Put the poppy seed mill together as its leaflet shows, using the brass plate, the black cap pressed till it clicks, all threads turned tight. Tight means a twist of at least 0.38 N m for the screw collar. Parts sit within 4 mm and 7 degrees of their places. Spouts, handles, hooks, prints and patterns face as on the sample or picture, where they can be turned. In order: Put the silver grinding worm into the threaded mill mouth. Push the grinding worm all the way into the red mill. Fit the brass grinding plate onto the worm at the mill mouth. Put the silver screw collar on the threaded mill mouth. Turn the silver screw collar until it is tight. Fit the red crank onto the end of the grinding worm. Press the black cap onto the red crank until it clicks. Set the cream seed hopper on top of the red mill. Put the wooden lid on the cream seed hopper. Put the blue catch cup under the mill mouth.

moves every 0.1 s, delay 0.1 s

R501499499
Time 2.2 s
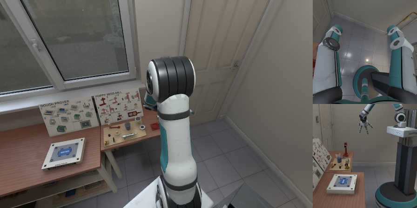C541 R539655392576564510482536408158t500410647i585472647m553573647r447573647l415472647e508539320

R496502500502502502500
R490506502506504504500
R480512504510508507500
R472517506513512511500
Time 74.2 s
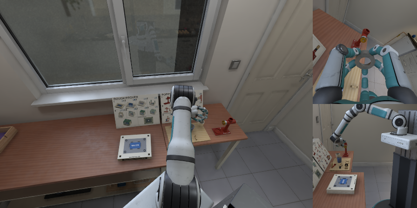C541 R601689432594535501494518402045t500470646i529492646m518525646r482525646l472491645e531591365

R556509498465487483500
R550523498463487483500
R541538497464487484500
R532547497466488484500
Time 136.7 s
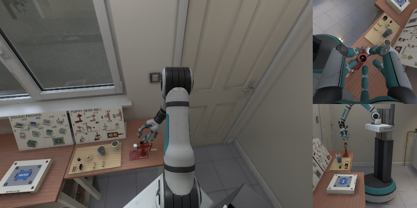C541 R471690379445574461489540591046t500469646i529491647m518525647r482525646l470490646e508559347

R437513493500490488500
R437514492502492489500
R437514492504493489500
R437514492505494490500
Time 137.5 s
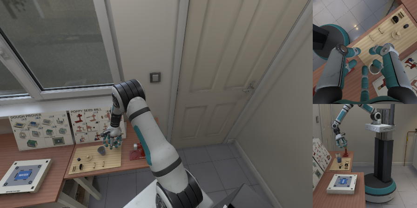C541 R419702373479589460484537592046t500469646i529491647m518525647r482525646l470490646e473571342

R438514492510501497500
R439514492510503498500
R439514492509504500500
R440514493509505502500
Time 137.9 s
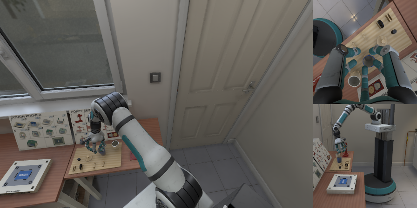C541 R392709370485595473487525596046t500469646i529491647m518525647r482525646l470490646e458581336

R442514493509505502500
R449512494508505503500
R458509495506505504500
R470506498505504504500
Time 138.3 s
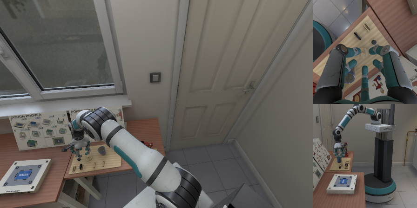C541 R367716367482597486493513599046t500469646i529491647m518525647r482525646l470490646e447594330

R481504499503503503500
R491501499502502502500
hold
hold
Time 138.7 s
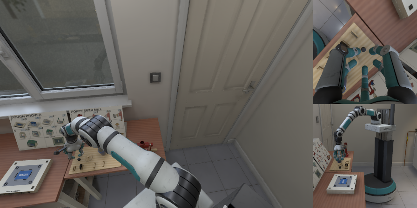C541 R357718366478597492498508600046t500469646i529491647m518525647r482525646l470490646e444601327

hold
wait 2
R502499500
R503499501
R504499501
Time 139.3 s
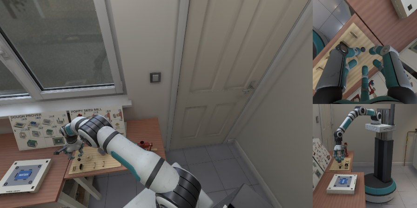C541 R357718367478597493498507600046t500469646i529491647m518525647r482525646l470490646e444600327

hold
hold
R501500500i499500500
R501507500t500503500i496501500m498497500r502497500l503501500
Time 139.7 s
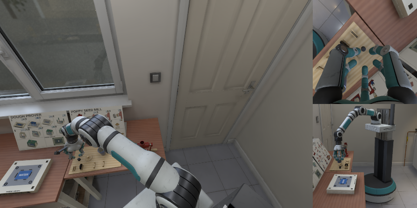C541 R357718367478597493498507600046t500469646i529491647m518525647r482525646l470490646e444600327

R500516499t500505500i495502500m497496500r504495500l506502500
R499526499i495502500r504495500l509503500
R498531499t500505500i495502500m497496500l504502500
R498529499t500505500i495501500m497496500r503496500l505502500
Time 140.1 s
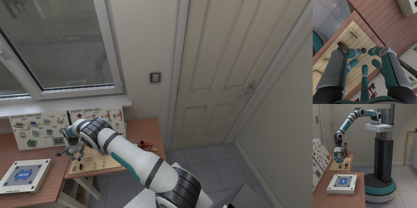C541 R356727367478597492498507600036t500474646i524492647m515522647r485521646l476492647e442610328

R498523499t500501500i497501499m499498500r501499500l502501500
R499517499t500505498i492502496m495493497r505493497l509503497
R500512499t500501500i499500500m499498500r501498500l501500500
Rt500504499i495502498m497495498r503496498l505501498
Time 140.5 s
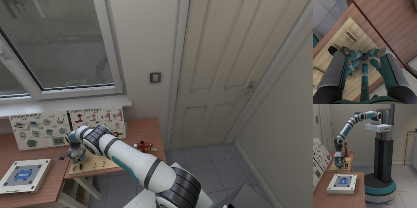C541 R355736366478597492498507600029t500477646i520494646m513518646r487518646l480494646e442617328

R501500500t500499501i503499501m501501501r499502501l497499501
Ri502499501r499501501
R502499500500499500500t500499501
hold
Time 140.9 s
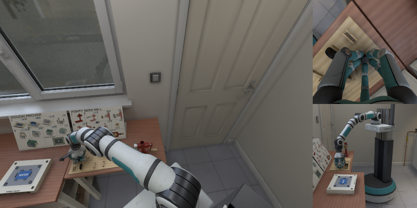C541 R355738366478597492498507600025t500479646i519494646m512516646r488517646l481494646e442619328

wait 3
R501498499
hold
hold
R501499500
hold
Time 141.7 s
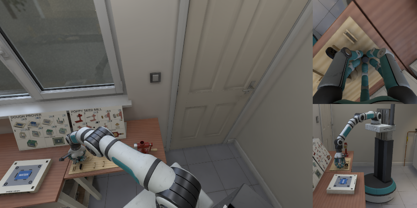C541 R355738366478597492497507600026t500479647i520493646m512517646r488517646l480493646e442619328

hold
Rt500504500i497501500m498498500r502497500l502501500
Rt500505500i496502500m497497500r503496500l504501500
Rt500505500i495502500m497496500
Rt500505500i495502500m497496500r503496500l504501500
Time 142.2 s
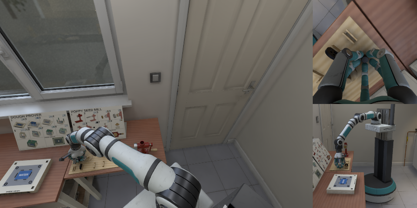C541 R355738366478597492497507600022t500482647i518494647m511516646r489515647l481494646e442619328

Rt500505500i495502500m497496500r503496500l504501500
Rt500500499i499500500m501500500r500499500l504501501
Rm500500499r500500499l502501500
Rt500507496i492503495m495493495r505493495l506502496
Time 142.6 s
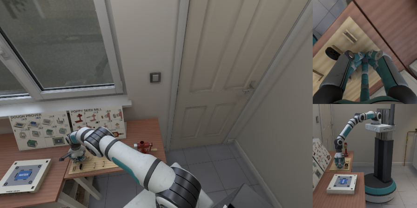C541 R355738366478597492497507600017t500484647i516495648m510514647r490514648l485495647e442619328

Rt500512495i485505491m490487492r509487492l512504492
hold
Rm492488493
Rr509488492
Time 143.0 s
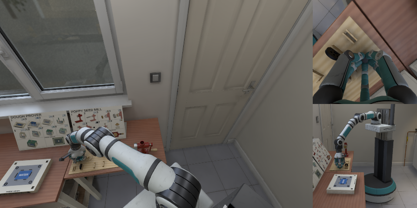C541 R355738366478597492497507600014t500485647i514495646m509513647r491512647l486495646e442619328

Rt500511494m492488492
Ri486505492l512504493
Rm491487492
R501495500i485505492m491487491r510487491l513504492
R501487500t500512494
R502478498i485505491m490486490
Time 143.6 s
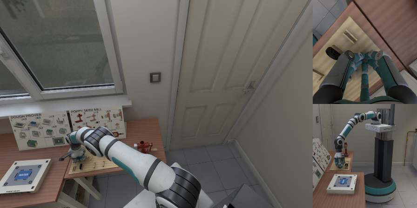C541 R355737366478597492497507600014t500486647i514496646m509513647r491512647l486495646e442619328

R502469495t500512493r510486490l514504491
R503466491i484505490r511486490l514505491
R503468486t500513493m490485490
R504474484
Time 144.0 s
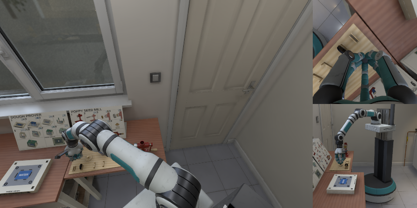C541 R356723363478597492497507600014t500486647i514496646m509513647r491513647l486496646e442603326

R503481487t500513493i483505490m489484489r511485489l515505491
R502489492
R502495497i483506489m489484488l516505490
Rt500514492r512484488
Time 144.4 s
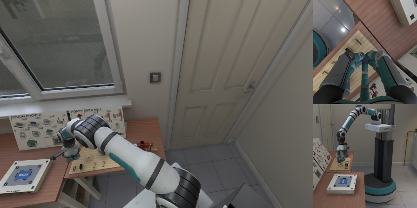C541 R356718359478597492497507600014t500486647i514496646m509513647r491513647l486496646e443596324

hold
hold
B498496500
B492487500
R502498500 B485475500
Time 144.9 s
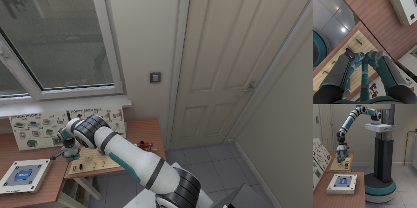C541 R357718359478597492497507600014t500486647i514496646m509512647r491512647l486496646e445596324

B478464500
B472455500
B470452500
B471453500
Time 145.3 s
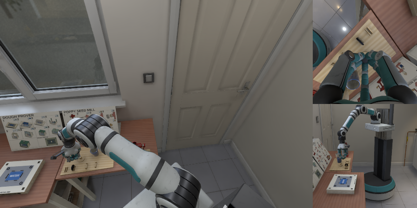C541 R357718359478597492497507600014t500486647i514496646m509512647r491512647l486496646e446596324

B474458500
B480467500
B487479500
B495491500
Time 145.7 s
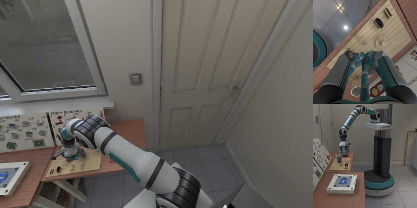C541 R355718359478597492497507600014t500486647i514496646m509512647r491512647l486496646e441597324

hold
hold
hold
hold
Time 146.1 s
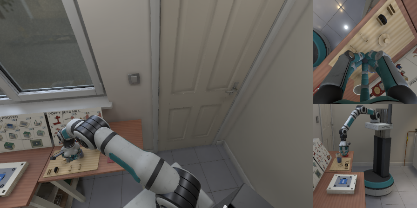C541 R356718359478597492497507600014t500486647i514496646m509512647r491512647l486496646e443597324

hold
R502498500
hold
hold
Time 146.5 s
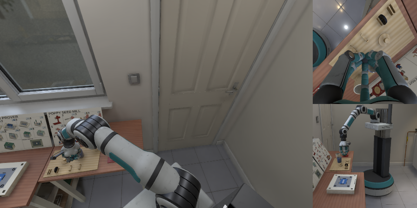C541 R356718359478597492497507600014t500486647i514496646m509512647r491512647l486496646e443597324

R508493501497504500500
R516486503494509499500
R526477506490515498500
R534471506487519497500
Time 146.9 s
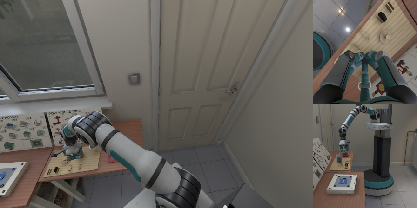C541 R360714360478597488506513599014t500486647i514496646m509512647r491512647l486496646e444593325

R543466509483525496500
R551465510479530495500
R557468512477532495500
R560471512476534495500
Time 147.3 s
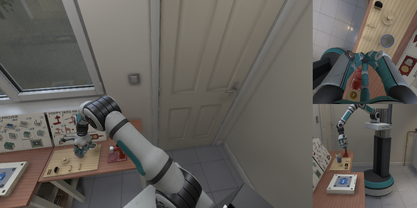C541 R382699364474592470550539577014t500486647i514496646m509512647r491512647l486496646e459575332

R563476512475535495500
R564481512474536496500
R565487512472536496500
R565492512472536496500
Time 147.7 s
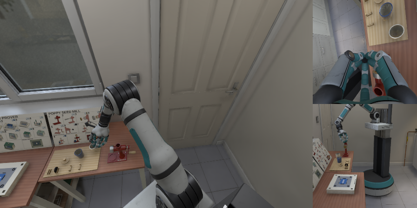C541 R409690369458578454581555521014t500486647i514496646m509512647r491512647l486496646e476566340

R564496512472536497500i484505490m488484488r512485489
R563499511472535499500
R562500510472535500500
R561502509472535501500
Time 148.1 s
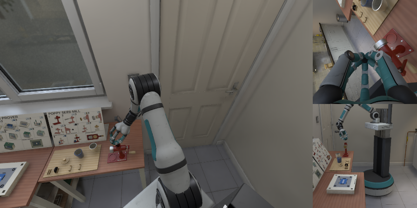C541 R435689374434559454575548454014t500486647i514496646m509513647r491513647l486496646e494566349

R556507508471535503500
R550515507471534504500
R539530505470531505500
R529543503470528507500
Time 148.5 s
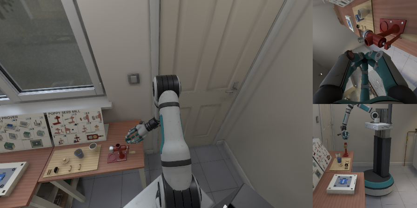C541 R455695378412538472537519409014t500486647i514496646m509513647r491513647l486496646e513576360

R519546501474523507500
R511541500479518506500
R500528498487512504500
R493515497494506502500
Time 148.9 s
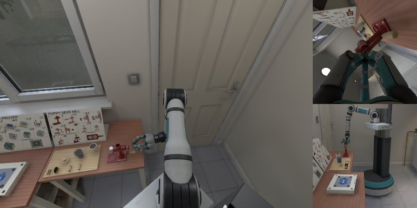C541 R461711378404523488511492401014t500486647i514496646m509513647r491513647l486496646e520594367

R493505498498502500500
hold
R500499499
hold
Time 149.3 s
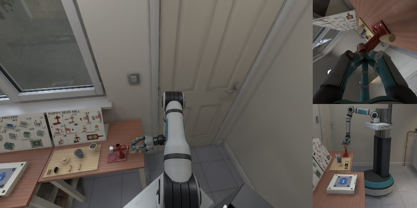C541 R459714378403522490507488401014t500486647i514496646m509513647r491513647l486496646e519599368

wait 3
R499500498
hold
hold
R500499499
hold
hold
R498499498500500501500i484506491m488483487l515505491
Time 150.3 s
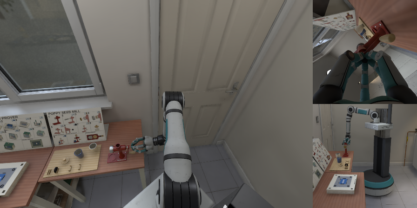C541 R458714378403522490508488401014t500486647i514496646m509513647r491513647l486496646e519599368

R496499497500499502500
R495499496
R495499497500499501500
R495499497
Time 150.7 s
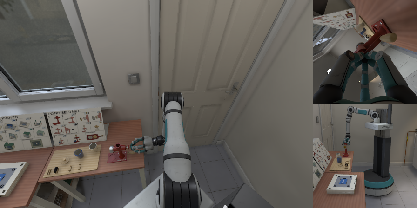C541 R456714377403521489509488401014t500486647i514496647m509513647r491513647l486496646e517600369

R495499498500500501500
R495499499
R497499499
hold
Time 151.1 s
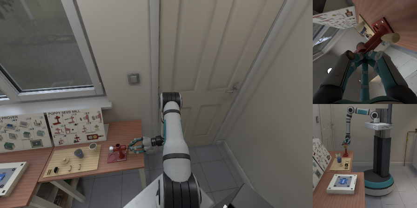C541 R454714377403519489509488401014t500486647i514496647m509513647r491513647l486496646e516601369

hold
R499499499
R496499499
R494499498
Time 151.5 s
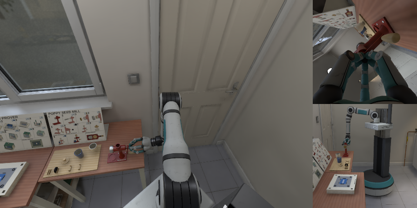C541 R453714377403519489509488401014t500486647i514496647m509512647r491513647l486496646e515601369

R492499498
R491499498
R491499497
Ri481505488m489484489r511484488l516505490
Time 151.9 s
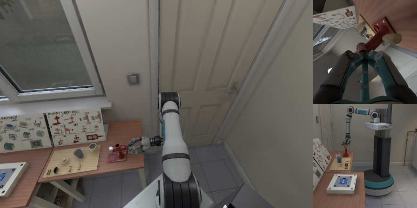C541 R452714376403520489509488401013t500486647i514496647m509512646r491512647l486496645e513601369

hold
R492500498
hold
R496500498
R500499499
R503499499
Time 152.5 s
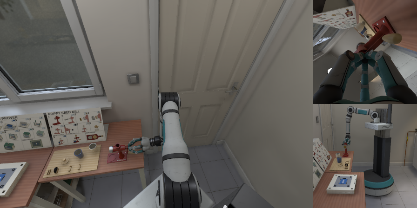C541 R453714376403520489509488401013t500486647i514496647m509512646r491512646l486496645e514601369

R505499500
hold
R503499499
hold
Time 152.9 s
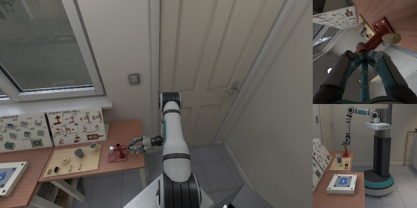C541 R454714377403520489509488401014t500486647i514496647m509513647r491512646l486496646e516601369

hold
R501499499
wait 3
Rt500508496i489504494m493490494r507490494l510503495
Rt500501499i498501499m499498499r501498499l502501499
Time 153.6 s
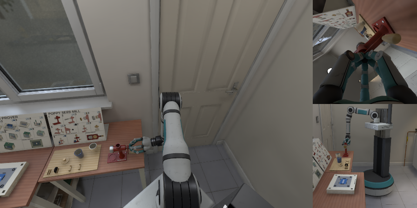C541 R454714377403520489509488401014t500486647i514496647m509513647r491512647l486495646e516601369

Rt500499500i501500500m500501500r500501500l499500500
hold
Rt500500499i500500499m500500499r500500499l500500499
Rt500499499i501500499m501500499r500500499l500500499
Rt500496499i504499499m503503499r498503499l497499499
Rt500492500i507498500m504505500r496506500l493497500
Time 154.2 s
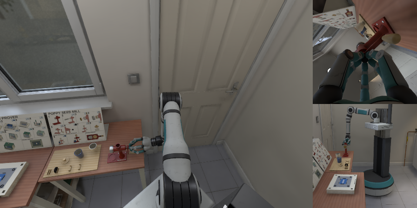C541 R454714377403519489509488401018t500483647i516495646m510514647r490514647l484495646e516601369

Rt500494500i505498500r497505500
Rm502502500r498503500l496499501
Rl499500501
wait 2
R510499501
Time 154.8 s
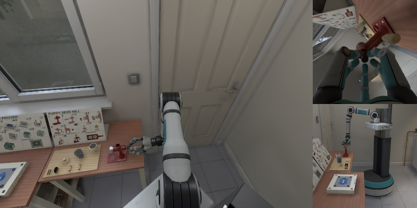C541 R455714377403519489509488401030t500477646i521493646m513518646r487519646l478493647e516601369

R522499502
R534496501
R539492495
R529488480
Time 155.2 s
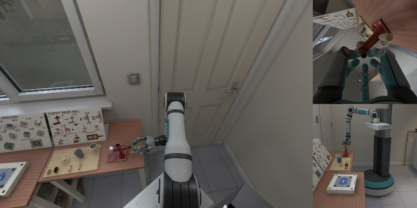C541 R463713377403519489509488401030t500477646i521493646m513518646r487519646l478493647e523600368

R515486466
R505488467
R502492477
R501496489
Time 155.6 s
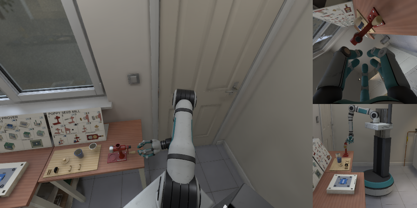C541 R471708367403520489509488401030t500477646i521493646m513518646r487519646l478493647e531594366

R501498496
hold
hold
B500501501
B501506501
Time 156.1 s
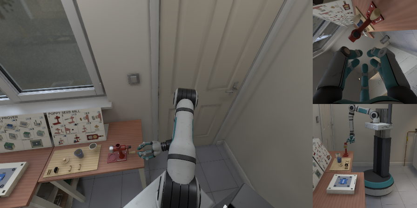C541 R472707364403519489509488401030t500477646i521493646m513518646r487519646l478493647e532593366

B503516500
B505528499
B507540500
B508549500
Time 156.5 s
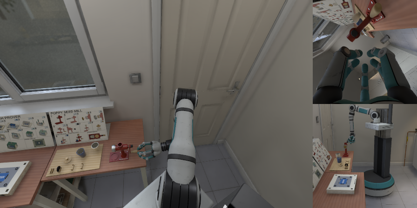C542 R471707363403519489509488401030t500477646i521493646m513518646r487519646l478493647e530593365

B509556500
B510560499
B511563499
B511564500
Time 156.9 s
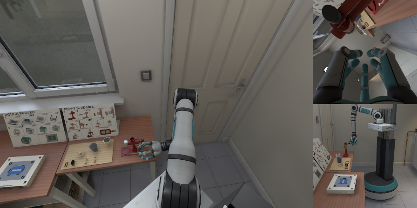C541 R471707364403519489509488401030t500477646i521493646m513518646r487519646l478493647e531593366

B510563500
B510559500
B509553499
B508546500
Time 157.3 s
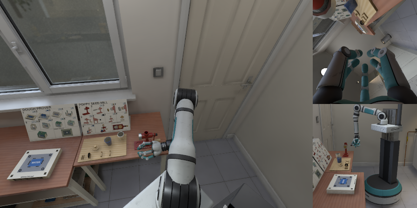C541 R472707364403520489509489401030t500477646i521493646m513518646r487519646l478493647e530593365

B506537500
B504526500
B502514500
hold
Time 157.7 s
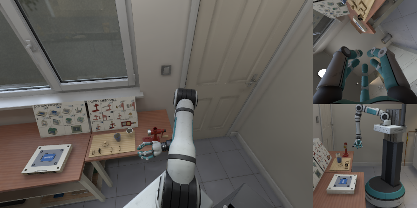C541 R472707364403520489509489401030t500477646i521493646m513518646r487519646l478493647e533593366

hold
hold
hold
hold
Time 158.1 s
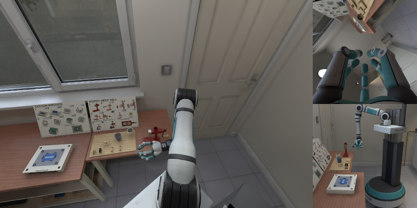C541 R472707364403519489509488401030t500477646i521493646m513518646r487519646l478493647e532593365

R497501503497504498500t500497500i504499500m502503500r498503500l497499500
R495503509493509495500t500493500i507497500m504506500r496505500l493498500
R492505516488514491500t500490500i510497500m506509500r494508500l490497500
R488506523484519488500t500489500i511496500m507510500r493509500l489496500
